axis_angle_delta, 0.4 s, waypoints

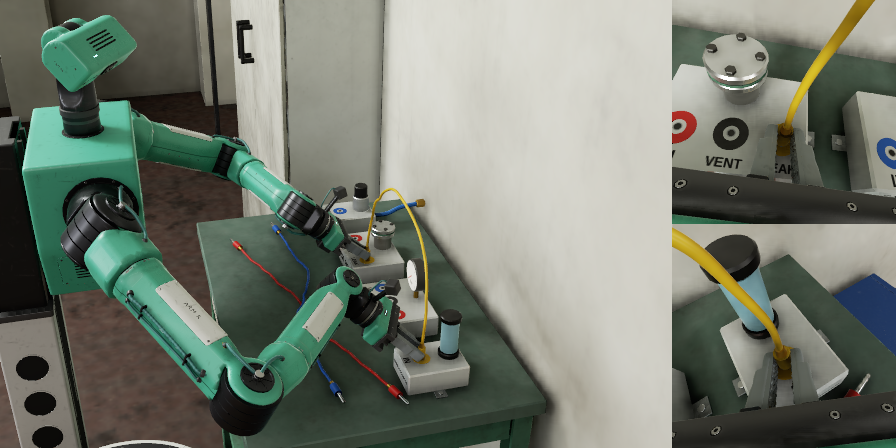R 644 -325 67, 71 -31 -64, -40 -92 0, 14. L 643 72 74, 77 -3 -64, -4 -100 0, 14. Base. Camera 151 -1611 1103, 21 85 -48, 97 -24 0

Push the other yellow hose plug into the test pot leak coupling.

right position: -0.1 0.2 -2.3; rotation: 0.32 0.93 0.16 3.1; gripper: 0.0
left position: -0.1 0.0 -2.2; rotation: 0.01 1.00 -0.07 3.4; gripper: 0.0
base: 0.0 0.0 0.0
